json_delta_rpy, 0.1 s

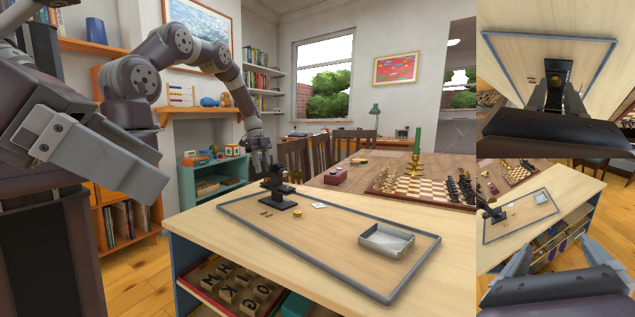R 371 53 277, 36 70 -62, 88 -47 -3, 94. L 103 648 126, 35 -14 -93, 35 94 -1, 35. Base. Camera 586 -56 326, -65 74 -18, 76 65 -3

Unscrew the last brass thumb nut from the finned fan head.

{"left": {"position": {"x": 3.4, "y": -1.3, "z": -3.5}}}
